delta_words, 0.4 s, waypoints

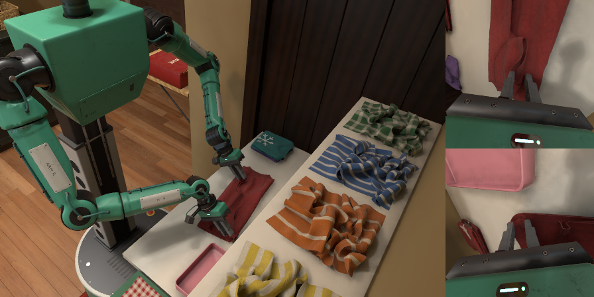R 42 1001 694, 52 80 -31, -68 60 41, 20. L 104 998 972, 52 80 -30, -69 60 41, 20. Base. Camera 1812, 2 66 75, 100 -3 0

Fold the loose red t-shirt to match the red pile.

R left 34 up 8 away 20 tipaway 9 tipleft 16 L left 35 up 9 away 22 tipaway 7 tipleft 12 B500500500
